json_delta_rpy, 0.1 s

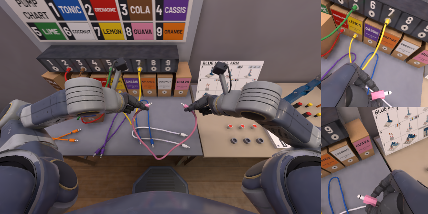R 359 -117 1072, 10 70 -71, 71 -55 -44, 5, tips 16 32 124, 16 59 125, 7 45 62, -10 44 55, -22 42 50. L 363 68 1080, 10 -70 -71, -71 -55 44, 6, tips 14 -31 124, 16 -58 126, 6 -45 62, -10 -43 56, -22 -42 51. Base. Head 0 55. Camera 104 0 1447, 57 0 -82, 0 -100 0

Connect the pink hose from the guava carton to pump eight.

{"right": {"position": {"x": 13.7, "y": -2.3, "z": -13.4}, "rotation": {"roll": 0.7, "pitch": 1.6, "yaw": -3.4}, "grip": 0.00}, "left": {"position": {"x": 18.0, "y": -1.9, "z": -3.3}, "rotation": {"roll": -0.8, "pitch": 1.4, "yaw": 4.4}, "grip": 0.00}}
